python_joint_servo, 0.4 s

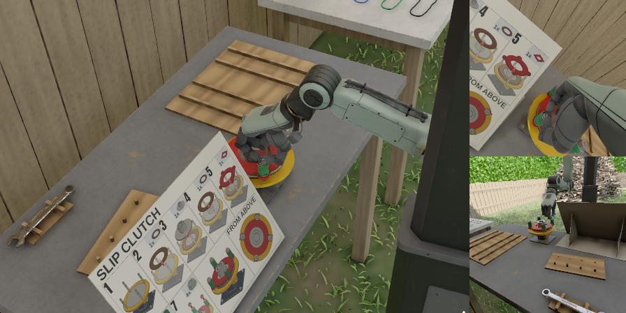R joints -85 -5 110 -1 -68 1, 100 466 142, 0 0 -100, 10 100 0, 4, tips 22 38 128, 25 71 131, 8 52 86, -13 48 76. Torso joints 833. Base. Camera -866 82 1149, 66 31 -69, 37 -93 -6
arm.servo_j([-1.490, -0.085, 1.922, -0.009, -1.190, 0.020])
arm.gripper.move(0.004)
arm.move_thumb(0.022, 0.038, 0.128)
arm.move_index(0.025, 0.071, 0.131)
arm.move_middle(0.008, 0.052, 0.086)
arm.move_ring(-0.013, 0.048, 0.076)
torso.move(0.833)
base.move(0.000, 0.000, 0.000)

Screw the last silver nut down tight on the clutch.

arm.servo_j([-1.658, -0.069, 1.903, -0.389, -1.311, 0.660])
arm.gripper.move(0.000)
arm.move_thumb(0.024, 0.051, 0.123)
arm.move_index(0.026, 0.057, 0.123)
arm.move_middle(0.008, 0.052, 0.079)
arm.move_ring(-0.013, 0.049, 0.071)
